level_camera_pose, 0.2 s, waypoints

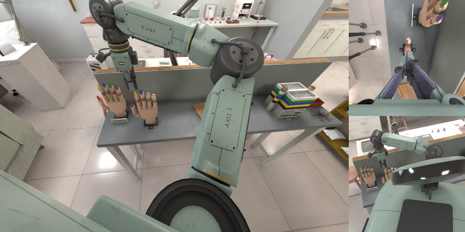R -177 314 437, 0 100 0, -12 0 99, 0. Base. Camera 565, 0 75 66, 100 0 0
R456579359500600500488500599000 B500500500

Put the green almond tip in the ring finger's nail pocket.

R457574359
